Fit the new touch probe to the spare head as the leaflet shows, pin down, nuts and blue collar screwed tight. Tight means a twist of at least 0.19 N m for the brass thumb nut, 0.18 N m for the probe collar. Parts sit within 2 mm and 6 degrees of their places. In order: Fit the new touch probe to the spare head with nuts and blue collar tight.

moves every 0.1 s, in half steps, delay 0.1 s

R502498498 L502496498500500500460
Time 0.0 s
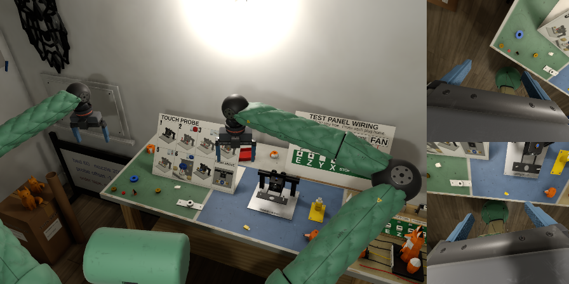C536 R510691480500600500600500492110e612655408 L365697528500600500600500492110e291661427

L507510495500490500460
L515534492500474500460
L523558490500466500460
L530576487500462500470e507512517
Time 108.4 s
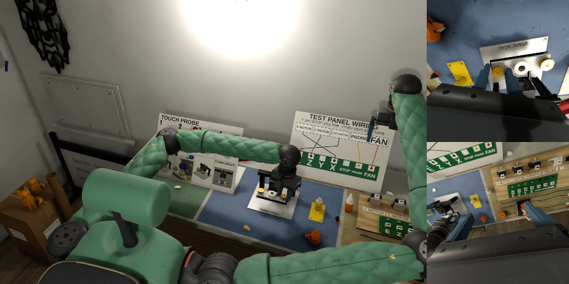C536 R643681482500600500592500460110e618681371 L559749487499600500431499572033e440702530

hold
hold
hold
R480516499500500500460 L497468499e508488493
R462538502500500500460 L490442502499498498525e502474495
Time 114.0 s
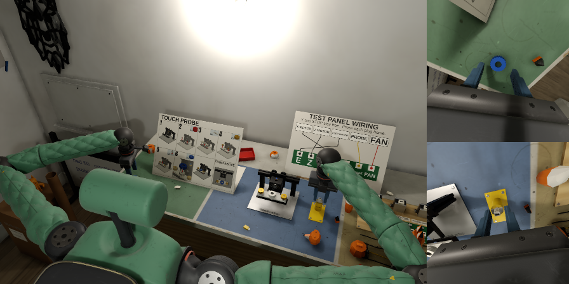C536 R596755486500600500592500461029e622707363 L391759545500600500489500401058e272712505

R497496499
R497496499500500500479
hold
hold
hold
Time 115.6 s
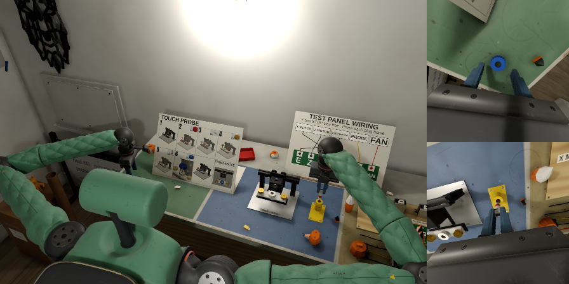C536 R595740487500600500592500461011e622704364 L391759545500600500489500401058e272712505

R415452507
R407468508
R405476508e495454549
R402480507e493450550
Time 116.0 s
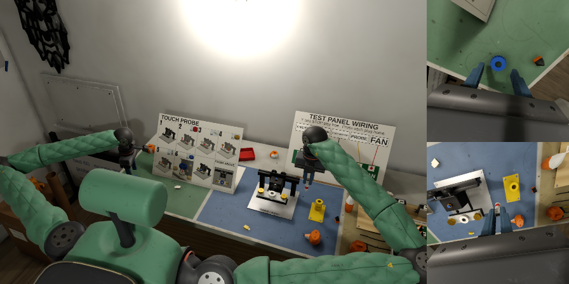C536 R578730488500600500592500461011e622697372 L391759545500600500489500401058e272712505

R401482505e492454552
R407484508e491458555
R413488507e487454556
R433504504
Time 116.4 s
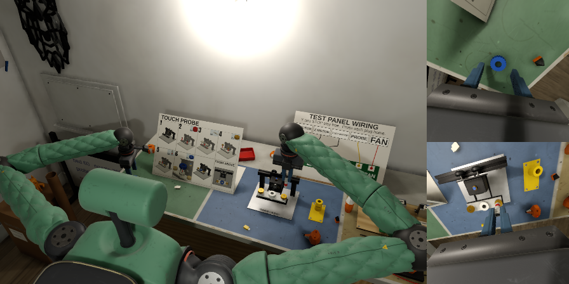C536 R556726490501600500592500461011e619685384 L391760545500600500489500401058e272712505

R456518502
R480524499
R495520498
R501510497
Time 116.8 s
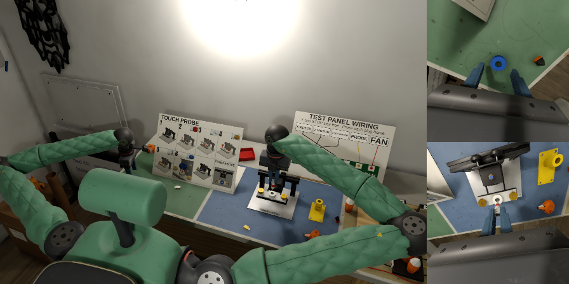C536 R547730491500600500592500461011e619684387 L391760545500600500489500401058e272712505

hold
hold
hold
hold
hold
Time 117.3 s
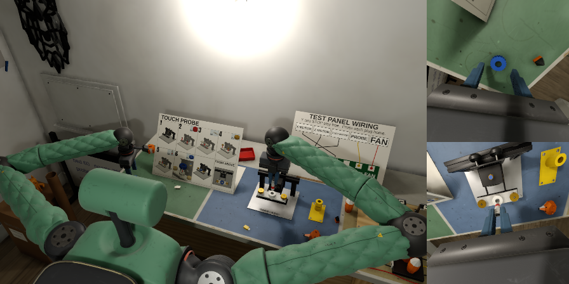C536 R548731491500600500592500461011e619684387 L391760545500600500489500401058e272712504

R499498498
hold
R499498498
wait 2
R499500498
R500506500
R500508500
R500508500
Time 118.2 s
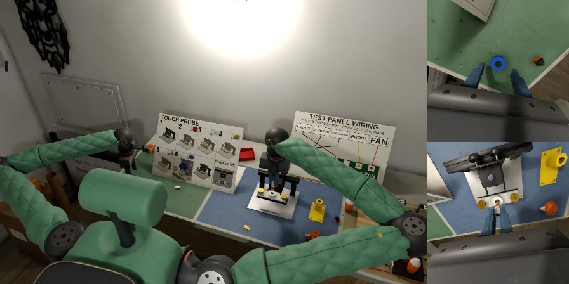C536 R548732491500600500592500461011e619684387 L391759545500600500489500401058e272712504

R499508498
R499508498
R499508498
R499508498
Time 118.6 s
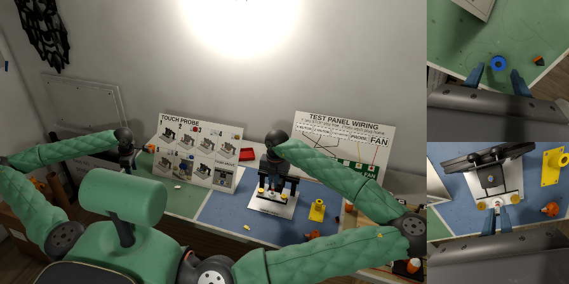C536 R548735491500600500592500461011e619685388 L391759545500600500489500401058e272712504

R499508496
R499508496
R499508498
R499508498
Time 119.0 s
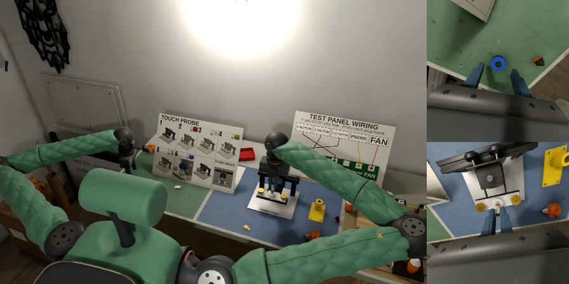C536 R548737491500600500592500461011e620686388 L391759545500600500489500401058e272712504

R499508498
R499508498
R499508498e498494507
R499508498
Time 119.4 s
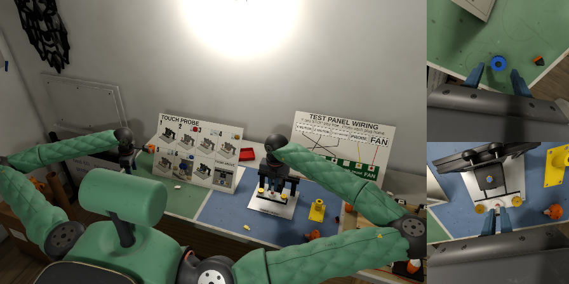C536 R548740491500600500592500461011e620687387 L391760545500600500489500401058e272712504

R499506498
R499508498
R499508498
R499508498
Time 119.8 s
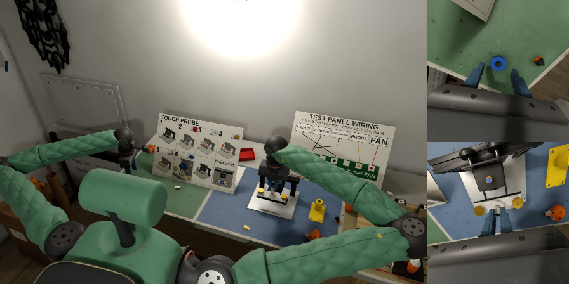C536 R548742491500600500592500461011e620687388 L391759545500600500489500401058e272712504

R499508498
R499508498
R499508498
R499508498
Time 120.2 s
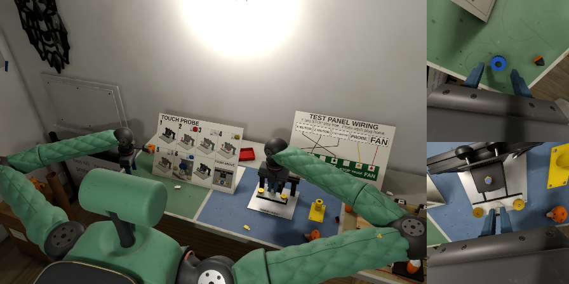C536 R548744491500600500592500461011e620688388 L391759545500600500489500401058e272712504

R499508498500500500512
hold
hold
hold
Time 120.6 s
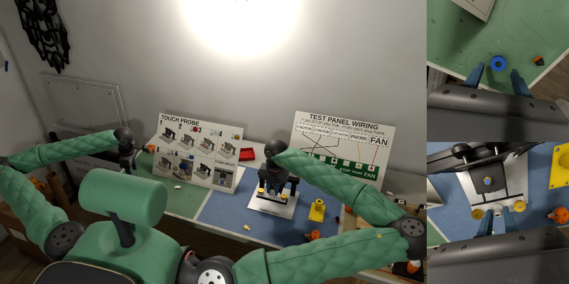C536 R548745491500600500592500461023e620689388 L391760545500600500489500401058e272712504

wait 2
L499518498
L499536498
L499536498
L499522498
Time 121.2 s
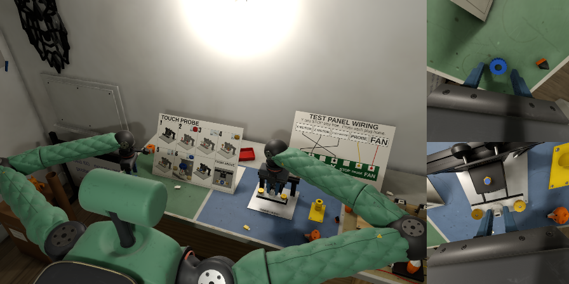C536 R548745491500600500592500461023e620689388 L391765545500600500489500401058e271714505

L499512498
L499502498
hold
L499496498500500500476
hold
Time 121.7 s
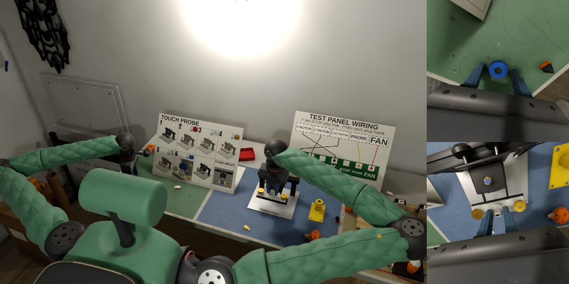C536 R548745491500600500592500461023e620689388 L391767545500600500489500401058e271715504

hold
L499498498
L499498498500500500492
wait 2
R499468498 L499474498500500500504
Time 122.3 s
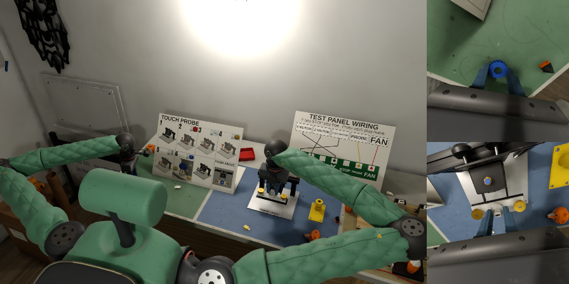C536 R548745491500600500592500461023e620689388 L391767545500600500489500401039e271715505

R505442496 L501446497500498500500
R533442479e502498471 L512422493500488500500e518472514
R564458461e508524441 L529410487500476500500e530464529
R581472450e509544428 L556416479500470500500e550462547
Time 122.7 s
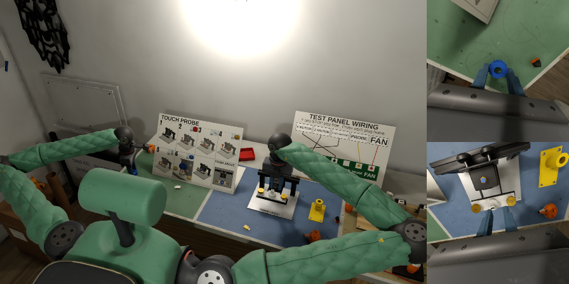C536 R554735488500600500592500461023e621690380 L393753544500600500498500400039e274709507

R589484447e508554426 L579432472500470500500e565464559
R590492449e505556430 L590456468500472500500e578468565
R588492450e500556434 L594470466500470500500e583472567
R587492448e499558436 L595478464500470500500e591476566
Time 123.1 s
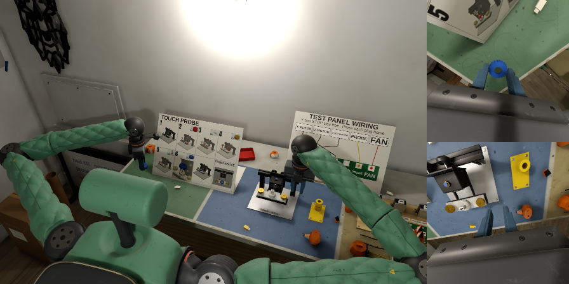C536 R574733477499600500592501461023e622703363 L412742538499600501520501402039e288702519

R586492446 L599484463500470500500e592474563
R587490448 L597490463499470498500e594474556
R587490448 L599490463499470498500e601474554
R585492449 L599490463499470498500e605476550
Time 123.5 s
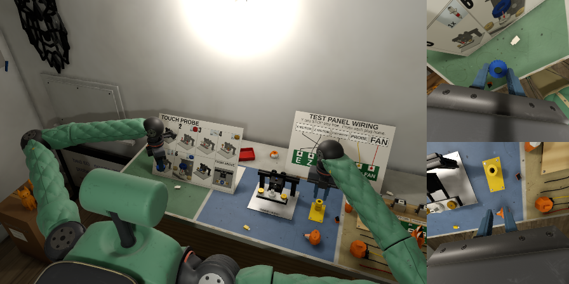C536 R593731466499600500592501461023e620716349 L434740531499600500542501409039e309695531

R580492451 L595492464500472500500e605478546
R568490459 L596492466499472498500e609478540
R548492469 L599492462499470498500e610478535
R524494484 L597492463501470497500e614478530
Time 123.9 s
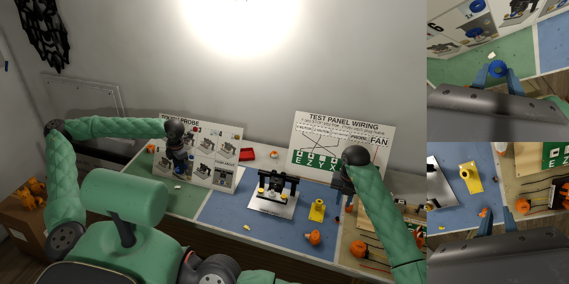C536 R608731457499600500592501461023e618724342 L456739523499600500561500420039e331689540

R504496494 L596490466502470499500e612476524
L597490463500470500500e617476520
L597492463499472498500e616482514
R497496499 L597490463501472497500e612482509
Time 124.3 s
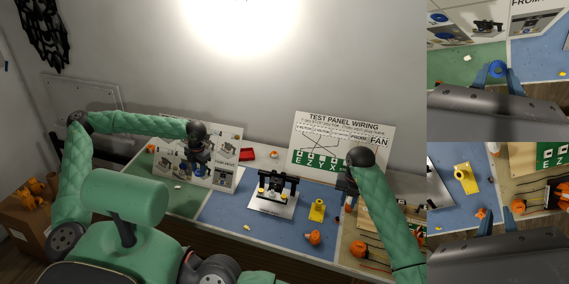C536 R609731457500600500592500461023e618725341 L477737516499600500577501436039e355683544

L597490463501470497500e615484504
L595490464499470498500e613482498
L595492464500472500500e613484494
L597490463500472500500e613484489
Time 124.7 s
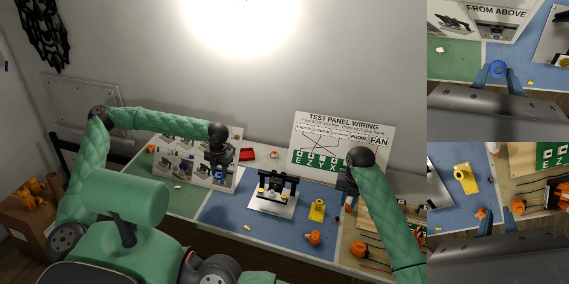C536 R609731457500600500592500461023e618725341 L496736509499600500588501452039e372679544

L597492463501470497500e611486483
L597490463501470497500e610488480
L597490463501472497500e610492475
L597490463499470498500e610490469
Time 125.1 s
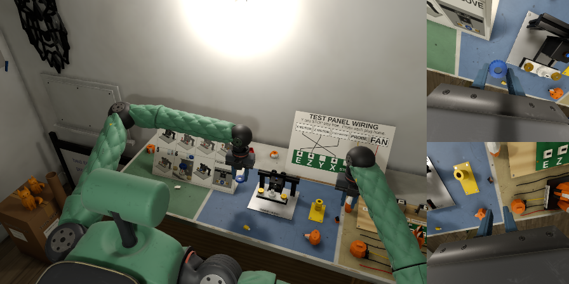C536 R609731457500600500592500461023e618724341 L521734501499600500597501475039e401674539

L597490463499470498500
L595490464501470497500
L586494467502472499500
L564508476500476500500
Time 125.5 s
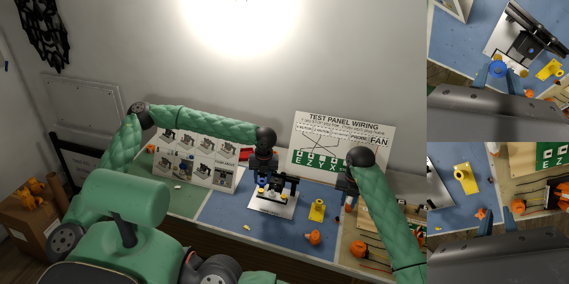C536 R610731457500600500592500461023e618724341 L542733493499600500600501497039e421671531

L541522484499480498500
L519524493501488497500e533514490
L503520497e519510495
hold
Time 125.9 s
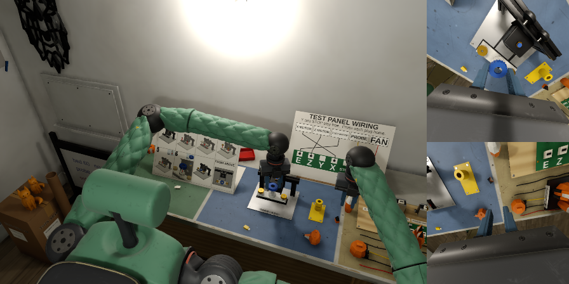C536 R609731457500600500592500461023e619724342 L548738491500600500600500507039e427672529

hold
L497498499
hold
hold
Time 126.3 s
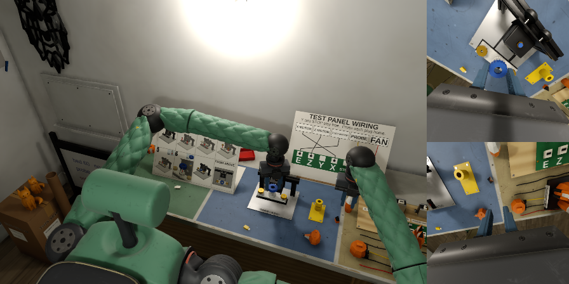C536 R609731457500600500592500461023e618724341 L548739491500600500600500506039e427673529

hold
R496494500 L496496500
R494494500
L496496500
hold
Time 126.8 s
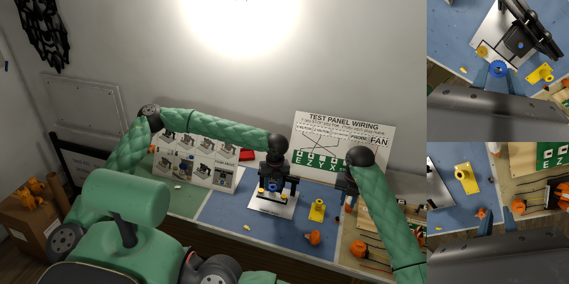C536 R609730457500600500592500461023e619724342 L547739491500600500600500506039e427673529

hold
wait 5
L497496497
L497498497
L497504497
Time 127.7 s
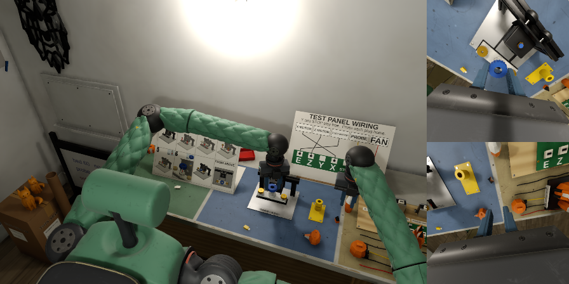C536 R609730457500600500592500461023e619724342 L547739491500600500600500506039e427673529

L497508499
L497508499
L497506499
L497506499
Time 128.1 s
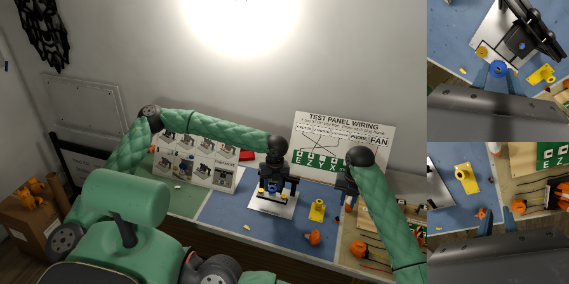C536 R609730457500600500592500461023e619724342 L547741491500600500600500506039e427674530

L497508499
L497508499
L497506499
R497496499 L497512499
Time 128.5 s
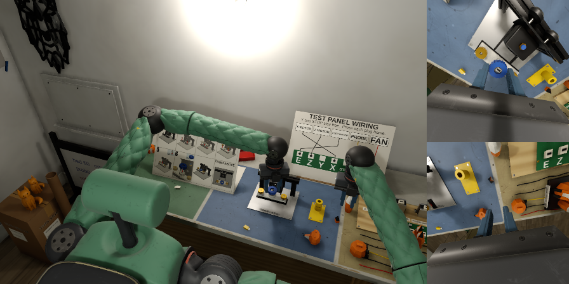C536 R609730457500600500592500461023e619724342 L547742491500600500600500506039e427675530

L497516499
L497518497
L497498499500500500500
hold
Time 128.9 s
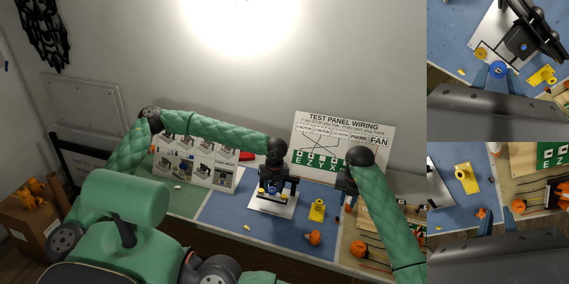C536 R609730457500600500592500461023e619724342 L547743491500600500600500507039e427675530

hold
hold
hold
hold
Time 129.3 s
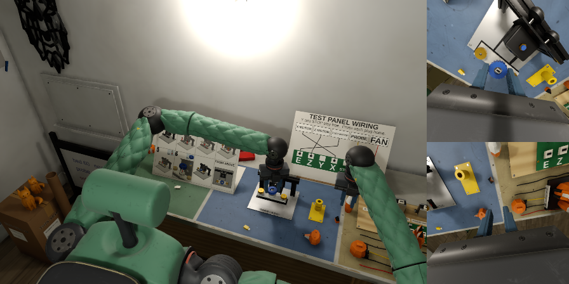C536 R609730457500600500592500461023e619724342 L547743491500600500600500507039e427675530

L497486497
L497478497
L497474499
L497476499
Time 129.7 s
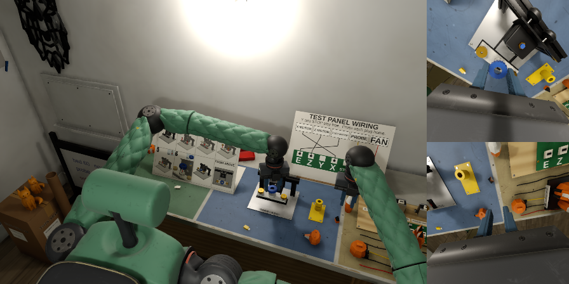C536 R609730457500600500592500461023e619724342 L547740491500600500600500507039e427674530

hold
L497494499
hold
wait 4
L497500499509500501500
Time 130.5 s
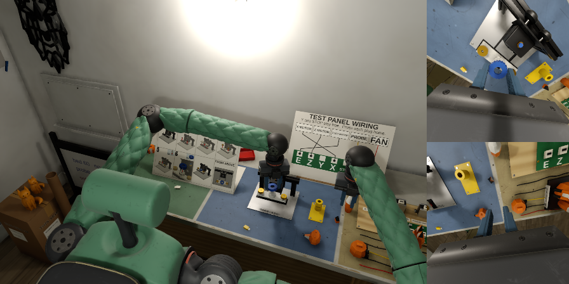C536 R609730457500600500592500461023e619724342 L547738491500600500600500507039e426673530

L497502499516500503500
L499500496513500501500
hold
hold
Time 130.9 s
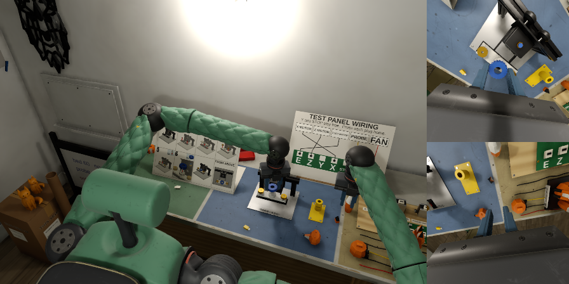C536 R609730457500600500592500461023e619724342 L547739491499600508600500507039e428670527

hold
L497498499
L497500499
L497502499
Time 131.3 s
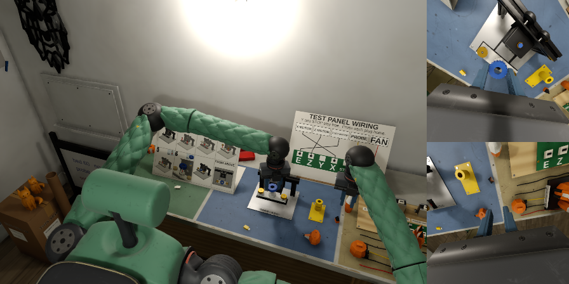C536 R609730457500600500592500461023e619724342 L547739491499600508600500507039e428670527

L497504499
L497506499
L497508497
L497506497
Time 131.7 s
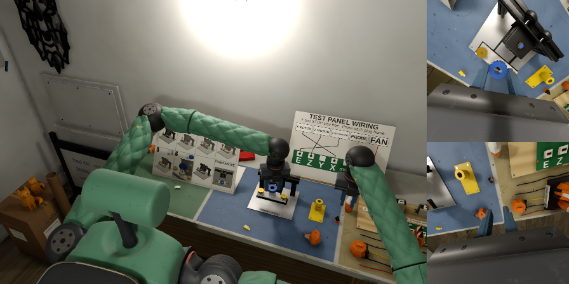C536 R609730457500600500592500461023e619724342 L547741491499600508600500507039e428671528

L497506499
L497506499
L497508499
L497506499
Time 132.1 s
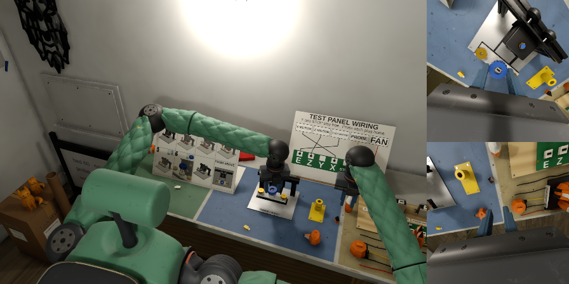C536 R609730457500600500592500461023e619724342 L547743491499600508600500507039e429672528

L497508499e514508497
L497508499
L497506499
L497504499
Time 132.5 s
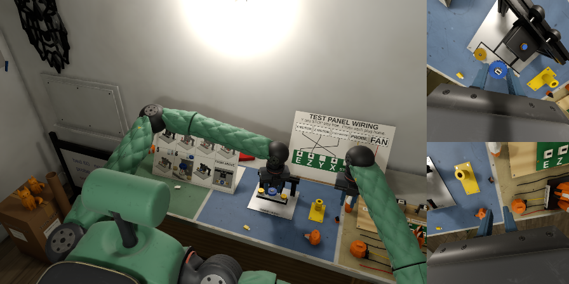C536 R609730457500600500592500461023e619724342 L548745491500600508600500506039e429672528

L495502498
hold
hold
L497496499
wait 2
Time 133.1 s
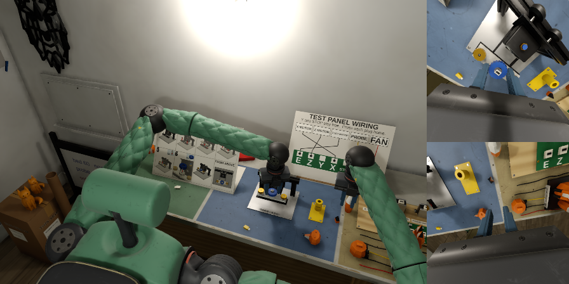C536 R609730457500600500592500461023e619724342 L548745491499600508600500507039e429673528

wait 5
L497496499500500500510
L497496499500500500506
hold
hold
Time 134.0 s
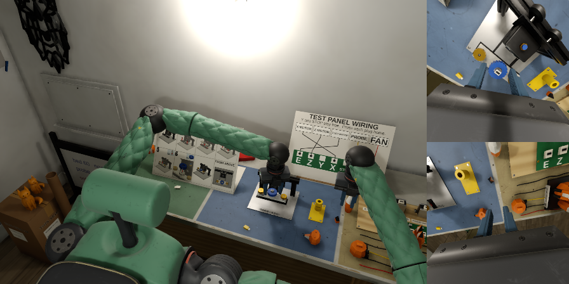C536 R609730457500600500592500461023e619724342 L548745491499600508600501507049e429673528

hold
hold
L497498497497500499500
L497496497491500499500
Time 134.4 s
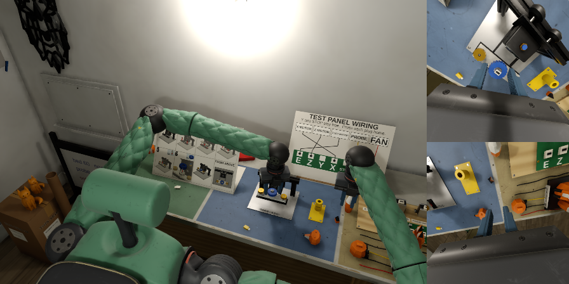C536 R609730457500600500592500461023e619724342 L548745491499600507600500507045e429673528

L496496500485500499500
L496496501489500498500
L497496499
hold
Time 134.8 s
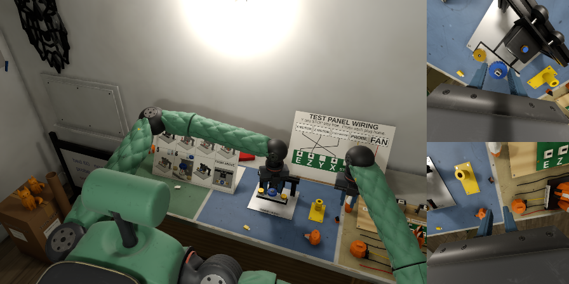C536 R609730457500600500592500461023e619724342 L547745492500600500600500507045e427676530

L499496496500500500489
hold
hold
hold
hold
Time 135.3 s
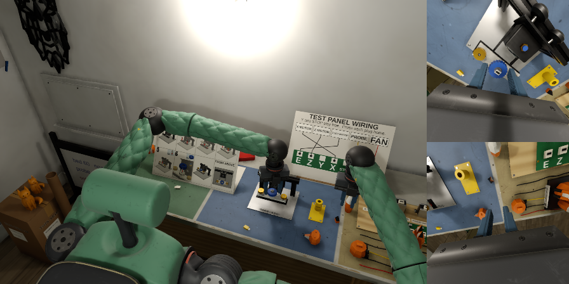C536 R609730457500600500592500461023e619724342 L548745491500600500600500507045e427676530

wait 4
L497496499500500500493
hold
hold
L497498497500544500500
